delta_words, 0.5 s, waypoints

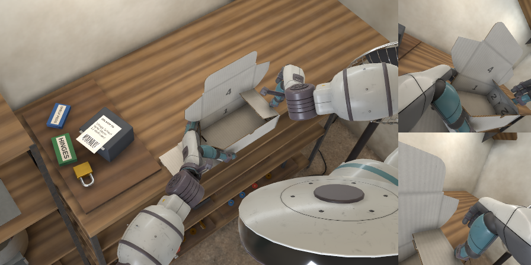R 315 1190 941, -15 94 29, 35 -22 91, 62, tips 22 12 154, 30 94 154, 6 94 155. L 124 1261 805, 73 41 55, 59 4 -81, 119, tips 19 20 147, 31 -137 146, 6 -133 153. Base. Camera 2158, 4 84 54, 100 -5 0

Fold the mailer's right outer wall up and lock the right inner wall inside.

R down 4 near 2 tipaway 0 open 2t497499499 L right 2 away 1 tipaway 0t504498501i499502501m500500501 B500500500
